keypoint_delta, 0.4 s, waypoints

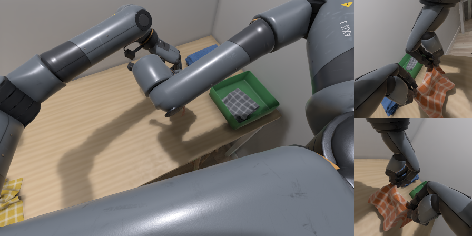R 4 469 341, 0 100 2, 69 -1 73, 0, tips 17 36 124, 24 49 125, 6 52 124, -13 48 121. L -29 472 429, 0 100 -1, -100 0 4, 0, tips 17 -45 120, 24 -57 124, 6 -55 123, -13 -52 121. Base. Camera 661, 0 89 46, 100 0 0

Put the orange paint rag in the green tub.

R547497503503499499502499499t504528488i499483492m500492496r500500500 L545497501501500500501500501t502484492i499513495m500506497r500500500 B500500500
